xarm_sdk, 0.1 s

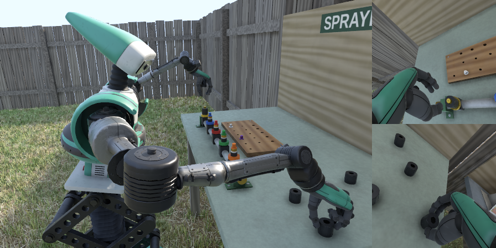R 610 -395 32, 1 -1 -100, 99 -13 1, 31, tips 15 23 125, 24 69 125, 6 68 125, -10 40 66, -21 39 60. L 459 476 213, 0 -1 -100, -92 -38 0, 30, tips 15 -24 124, 24 -69 126, 6 -69 126, -10 -40 66, -22 -39 60. Base. Camera 217 -891 485, 9 95 -31, 99 -11 -5
right.set_servo_cartesian([610.4, -395.0, 31.9, 179.4, 0.2, 82.8])
right.set_gripper_position(271)
right.move_thumb(15.4, 22.8, 124.6)
right.move_index(23.8, 68.8, 125.1)
right.move_middle(6.3, 68.1, 125.4)
right.move_ring(-9.9, 40.1, 65.9)
right.move_little(-21.3, 39.2, 59.8)
left.set_servo_cartesian([459.1, 475.9, 213.4, 179.8, -0.3, -67.4])
left.set_gripper_position(264)
left.move_thumb(14.6, -24.4, 124.2)
left.move_index(23.9, -69.3, 125.7)
left.move_middle(6.5, -69.2, 125.7)
left.move_ring(-9.6, -40.1, 66.0)
left.move_little(-21.5, -39.2, 59.5)
base.move(0.0, 0.0, 0.0)

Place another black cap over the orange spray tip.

right.set_servo_cartesian([610.3, -394.9, 31.8, 179.5, 0.2, 82.8])
right.set_gripper_position(253)
right.move_thumb(14.4, 22.6, 124.5)
right.move_index(23.8, 64.9, 125.2)
right.move_ring(-10.2, 40.6, 66.3)
right.move_little(-21.5, 39.2, 59.3)
left.set_servo_cartesian([459.1, 475.9, 213.4, 179.8, -0.2, -67.4])
left.set_gripper_position(263)
left.move_thumb(14.9, -24.7, 124.2)
left.move_index(23.8, -69.4, 125.7)
left.move_middle(6.5, -69.3, 125.6)
left.move_ring(-9.6, -40.2, 66.2)
left.move_little(-21.4, -39.3, 59.6)
base.move(0.1, 0.1, 0.0)
